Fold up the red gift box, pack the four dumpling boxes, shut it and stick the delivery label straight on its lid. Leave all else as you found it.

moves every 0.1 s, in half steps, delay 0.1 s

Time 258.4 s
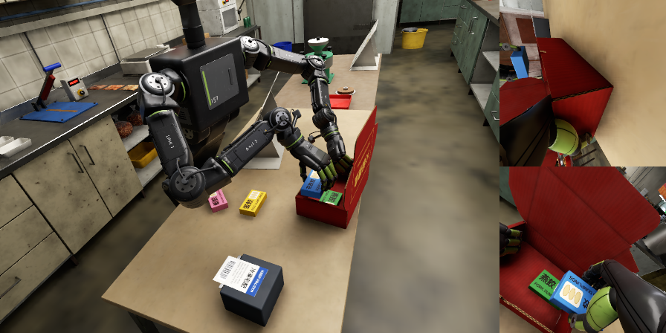C534 R536633420500600500588500453053t515512624i521579625m504580625r487579621l473577609e451605391 L574659460570565470550486586008t515465625i521443625m504441625r487446622l472444609e556594563

R530496520 Lt500497499
Lt500498499i500501499m500499500
R496498498 Li500501500
hold
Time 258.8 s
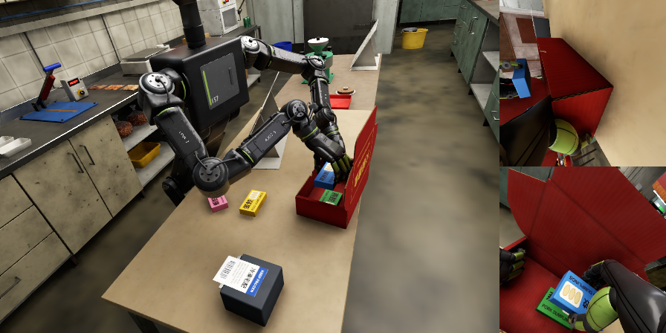C534 R545633425500600500585500448053t515512624i521579625m504580625r487579621l473577609e461605397 L574659460570565470550486586008t515465625i521443625m504442625r487446622l472444609e556594563

Rt498521497m500495499 Lt500494499i499503499
Lt500493498i499504499m500501500
R496498498
Lt500494498
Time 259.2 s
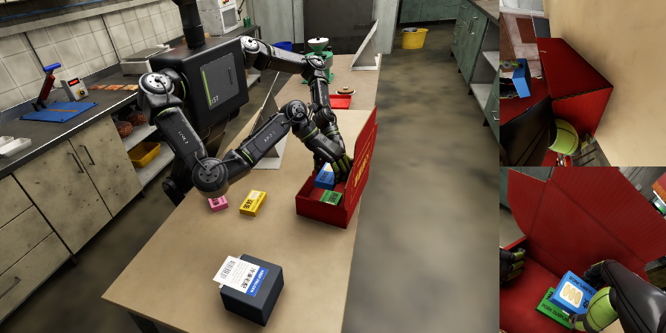C534 R545633425500600500586500448053t514512624i521579625m504580625r487580621l473577609e461605397 L574659460570565470550486586008t515465624i521443625m504441625r487446622l472444609e556594563

Lt500495499i500503499
Lt500496499i500502499
Lt500497499m500499500
R499502498 Lt500498499i500501499
R499524498
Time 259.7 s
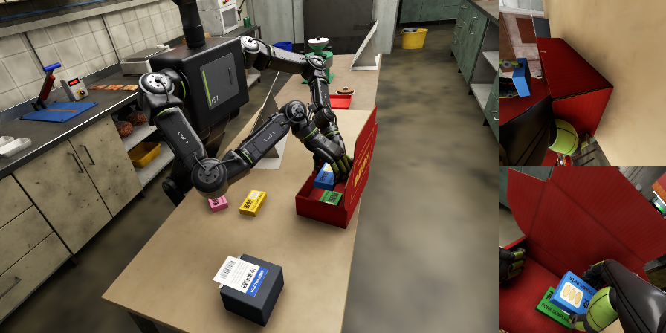C534 R544633425500600500586500448053t514512624i521579625m504580625r487580621l473577609e460605396 L574659460570565470550486586008t515465624i521443625m504441625r487446622l472444609e556594563

R500550497t501521497i500489499 Lt500495499i500503499
R499566498 Lt501492498i500505499m500501500
R499570498 Lt501489497i500506498m501502499
R499562498
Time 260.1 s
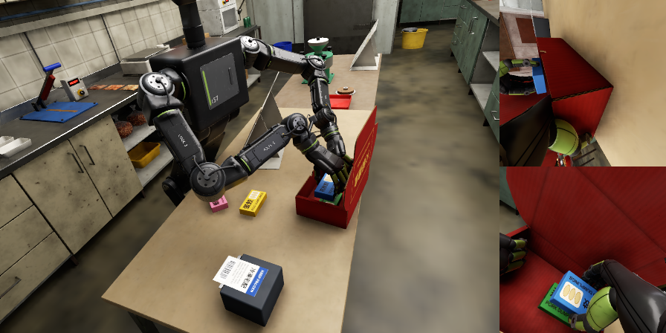C534 R544645425500600500586500448053t514512624i521579626m504580625r487580621l473577609e458609398 L574659460570565470550486586007t515465624i521443625m504441625r487446622l472444609e556594563

R498548501 Lt501492498i500505499
R498532501 Lt500493498i500504499
R500520500 Lm500499501
Lt500494499i500503499
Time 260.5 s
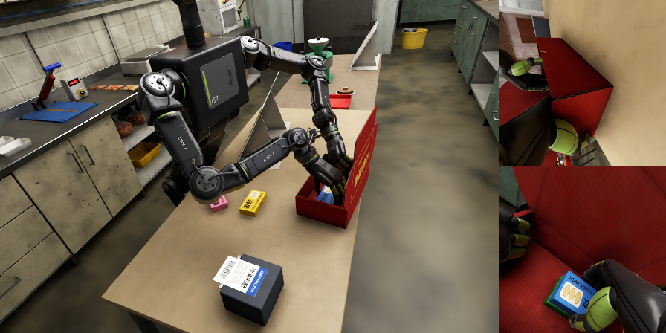C534 R544654425500600500586500448053t514512624i521579626m504580625r487580621l473577609e455613400 L574659460570565470549486586006t515464624i521443625m505443624r487446622l472444609e556594563

R497500500 Lt500496499
Li500502499
Lt500497499m499499500
Rt500516498i500492499m500496499r500498500 Lt500498499i500501499
Rt500505500i500497500m500499500r500499500
R498500501t500499500i500501500m500501500r500501500l500501500 Lt500497499
Rt500497500i500503500m500503500r500503500l500503500 Lt500493498i499504499m500501500
Rt500495500i500505500m500505500r500505500l500504500 Lt501490497i499505498
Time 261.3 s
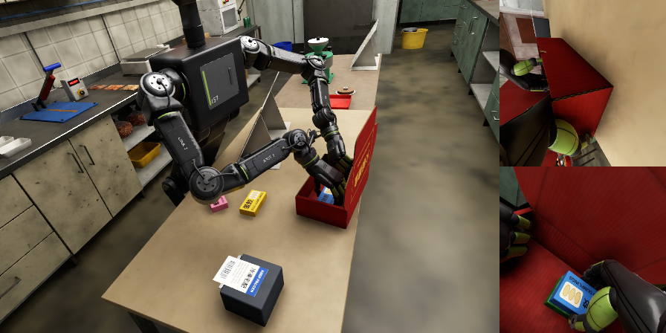C534 R545655424500600500586500448055t515510624i521580626m504581625r487580621l473577609e455613400 L574659460570565470550486586009t515465624i521443625m504441625r487446622l472444609e556594563

Rt500490500i500511500m500510500r500511500l498517498 Lt501490497m501502499
Rt500493500i500509500m500508500r500509500l500515498 Lr500502499
Rt500497500i500505500l500510499 Lt500492498i500505499
Rr500501500l501501500 Lt500491498
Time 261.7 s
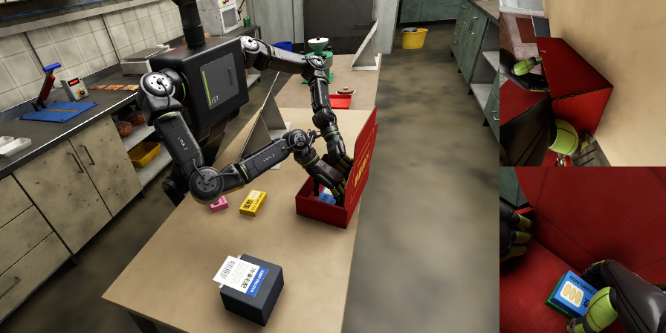C534 R544656425500600500586500448074t514502624i521591626m504590625r487591622l472593607e455613401 L574659460570565470549486586006t515464624i521443624m504443624r487446622l472444609e556594563

Lt501491497
R499496498 Lt501491497
R499486498e505490494 Lt500493498i500503499m500499501
R497472500 Lt500495499
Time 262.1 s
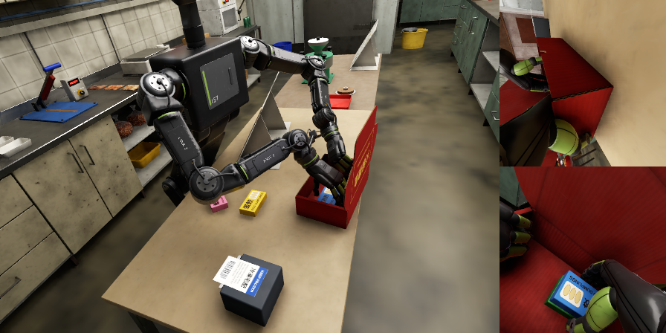C534 R544655425500600500586500448073t514503624i521591626m504591625r487591622l473593608e455613400 L574659460570565470549486586006t515464624i521443625m505443624r487446622l472444609e556594563

R498456501
R498440501 Lt500495499i500502499r501501500
R498428501 Lt500496499
R497428500 Lt500497499i500501500m499499500
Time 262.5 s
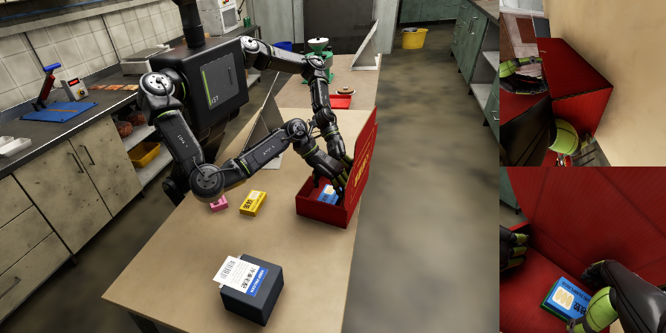C534 R544647425501600500586499448073t514503624i521591626m504591625r487591622l473593608e457610399 L574659460570565470550486586007t515465624i521443625m505442625r487446622l472444609e556594563

R500454500 Lt500498499
R500484500
hold
Lt500496499i500503499
Lt501492498i499504498m500501499
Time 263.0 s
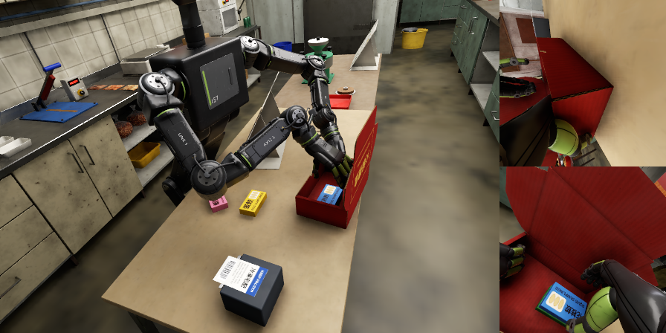C534 R544637425500600500586500448073t514503625i521591626m504591625r487591622l473593608e459607397 L574659460570565470550486586008t515465624i521443625m504441625r488446622l472444609e556594563

L501506504t501484495i499508497m501503499r500502499
L500504503t502476491i499512495m501505498r500503498
L500502503t502476490i499513495
Lm500504498r500504498l500501500
Li500514495
hold
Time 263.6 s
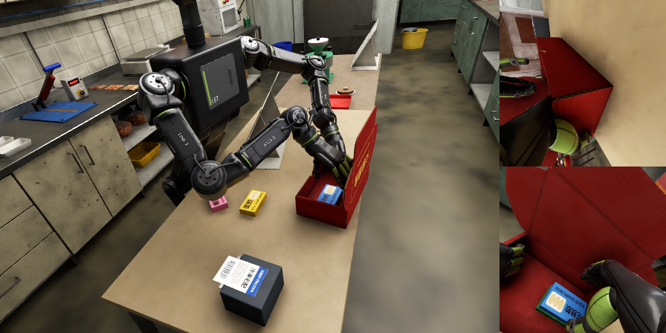C534 R545637424500600500586500448073t514503624i521591626m504591625r487591622l473593608e459607397 L574659460570565471549486586004t515463624i521443625m504444624r487446622l472445609e556594563

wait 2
B499502495
B495508482
B490515465
B486522450
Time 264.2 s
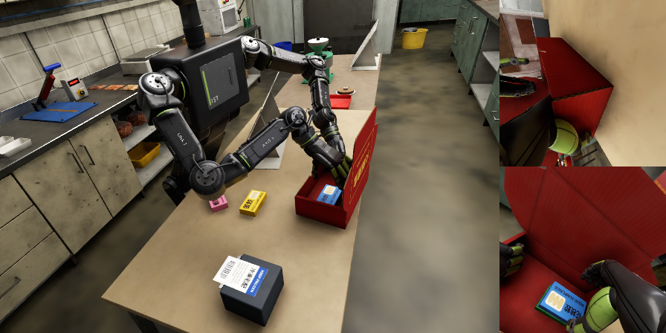C534 R543637423500600500585500447073t514503624i521591626m504591625r487591622l473593608e457607399 L573659459570565469551486585004t516464624i522444625m504444623r487446621l472445609e557594563

L496502505 B484526441
B484526439
B486523446
B489518458
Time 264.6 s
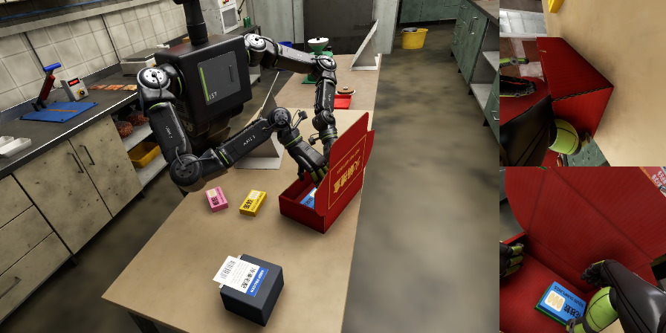C534 R530637422500600500575499433073t514503625i521591626m504591625r487591622l473593608e441607410 L566659451563565457564486575004t516463624i522444625m504444623r487446621l472445609e567594556

B493511475
Li498514494m500502499
hold
R496498498
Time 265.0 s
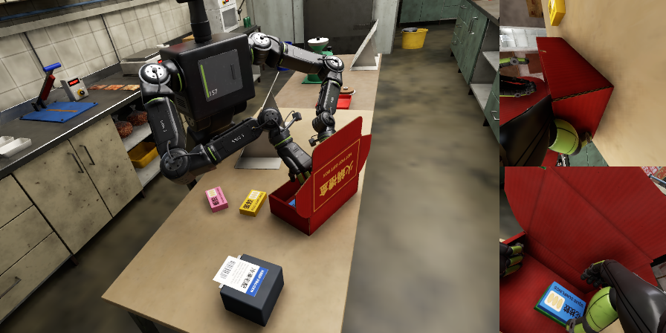C534 R524637421500600500569500427073t514503624i521591626m504591625r487591622l473593608e434607417 L562659448559565452571486569004t516464624i522444625m504444623r487446621l472445609e572593551

hold
hold
hold
hold
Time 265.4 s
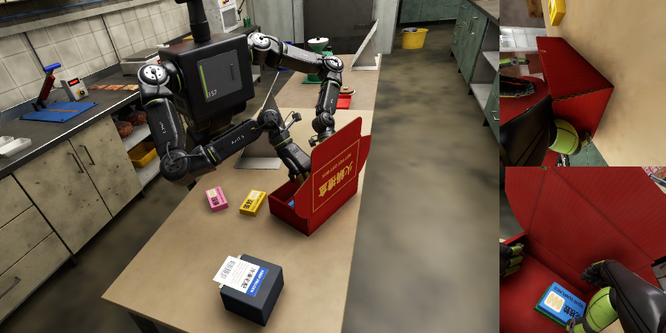C534 R524637420500600500569500427073t514503624i521591626m504591625r487591622l473593608e434607417 L562659447559565452571486569004t516463624i522444625m504444623r487446621l472445609e572593551

hold
R464502510510492493500t501495500i500505500m500505500r500505500l500504498 L497494500500500500500t500487496i499508497m500501500r501502499
R430506521517484487500 L498492501t500499500i500501500m500501500r500501500
R414506526521480484500 L497492500t500502500i500498500m500498500r500498500l500498500
